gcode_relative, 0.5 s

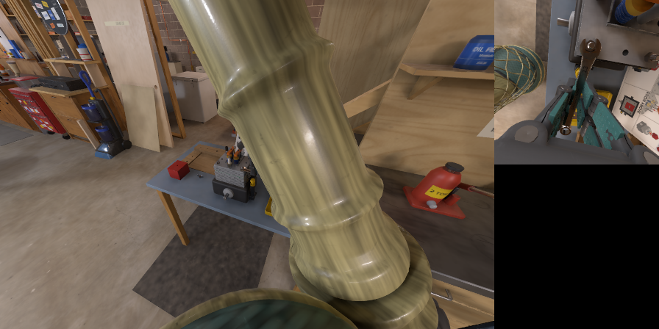R 564 -376 214, 1 -2 -100, 48 -88 2, 13. Base. Head -32 38. Camera 123 -47 681, 67 -42 -62, -53 -85 0

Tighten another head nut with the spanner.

G91 G1 X-8.3 Y26.8 Z1.1 A0.2 B0.1 C-20.3 S0.0
